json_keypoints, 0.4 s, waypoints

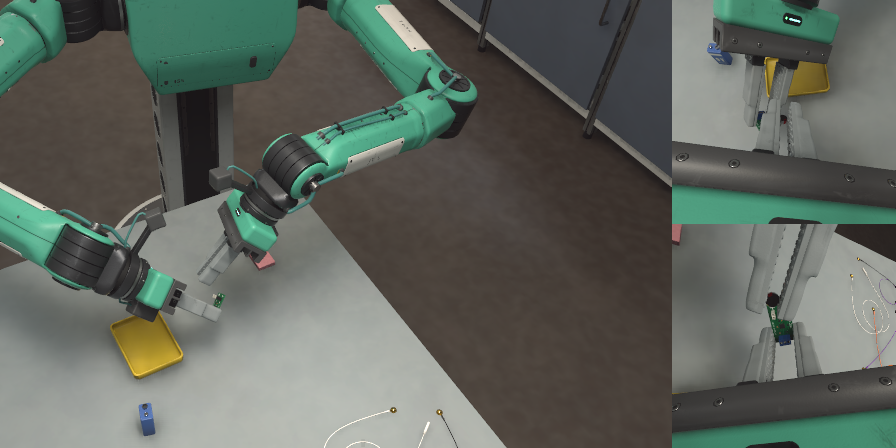R 689 -161 91, 21 77 -61, 79 24 57, 19. L 656 -151 139, 14 -66 -73, -97 4 -22, 8. Camera 1401 -311 1030, -63 30 -71, 35 93 9
{"right": {"points": [663.7, -252.6, 163.5, 673.7, -165.3, 79.6, 704.3, -156.1, 101.7]}, "left": {"points": [638.8, -71.5, 226.6, 642.2, -150.7, 135.5, 669.6, -151.8, 141.8]}}

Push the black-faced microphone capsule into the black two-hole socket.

{"right": {"points": [663.9, -252.9, 163.4, 681.3, -163.2, 84.9, 697.1, -158.5, 96.3]}, "left": {"points": [676.8, -84.2, 221.0, 659.4, -154.4, 124.4, 684.5, -158.2, 126.0]}}
